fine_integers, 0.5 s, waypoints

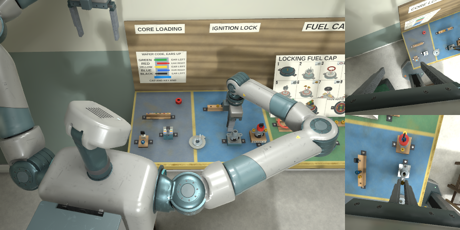R 534 -356 103, 0 0 -100, -98 -19 0, 13. L 560 173 501, 0 0 -100, 0 -100 0, 128. Base. Camera -317 -287 1133, 64 14 -75, 19 -98 -2
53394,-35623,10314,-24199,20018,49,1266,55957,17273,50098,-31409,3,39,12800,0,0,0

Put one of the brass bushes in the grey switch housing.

53093,-35698,9192,-24540,20309,582,22,55982,17305,50076,-31421,8,23,12800,12,-1,-2
